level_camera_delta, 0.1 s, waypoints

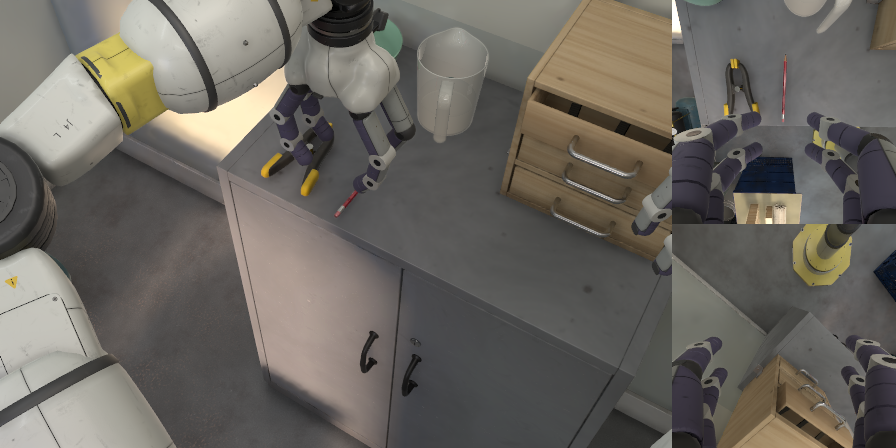R 482 736 544, 0 100 0, -98 0 -18, 202, tips 29 -117 235, 29 116 235, -29 116 235, -29 -116 235. L -7 849 771, 0 100 0, 84 0 -54, 75, tips 29 50 235, 29 -50 234, -29 -51 235, -29 50 235. Camera 985, -2 80 60, 100 2 0

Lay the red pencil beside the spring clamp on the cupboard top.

done
